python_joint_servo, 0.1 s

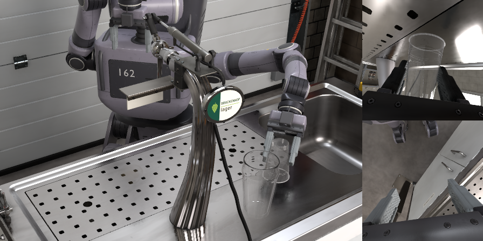R joints 162 -17 -139 44 0 111 -136, 340 33 222, 0 0 -100, 0 100 0, 94. L joints -40 118 41 70 123 -43 -16, 609 501 58, 78 -13 -61, 17 99 0, 58. Torso joints 203. Camera 1829 472 841, -85 -16 -49, -19 98 1
right.servo_j([2.820, -0.300, -2.417, 0.766, 0.002, 1.939, -2.368])
right.gripper.move(0.094)
left.servo_j([-0.699, 2.068, 0.711, 1.216, 2.153, -0.757, -0.272])
left.gripper.move(0.058)
torso.move(0.203)

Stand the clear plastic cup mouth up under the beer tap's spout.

right.servo_j([2.818, -0.303, -2.418, 0.761, 0.001, 1.941, -2.368])
left.servo_j([-0.719, 2.077, 0.717, 1.202, 2.164, -0.751, -0.283])
left.gripper.move(0.055)
